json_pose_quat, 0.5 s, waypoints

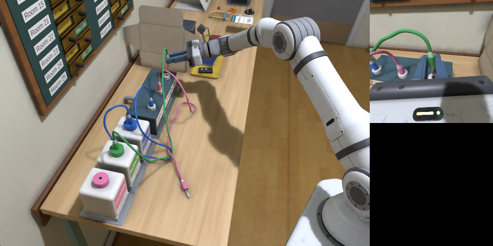R 819 -225 172, 77 58 -26, 60 -80 0, 14. Camera 173 573 825, 42 -59 -69, -81 -59 1
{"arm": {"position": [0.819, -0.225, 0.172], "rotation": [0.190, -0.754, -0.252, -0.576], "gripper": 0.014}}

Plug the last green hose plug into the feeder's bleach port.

{"arm": {"position": [0.823, -0.223, 0.158], "rotation": [0.194, -0.752, -0.244, -0.581], "gripper": 0.000}}
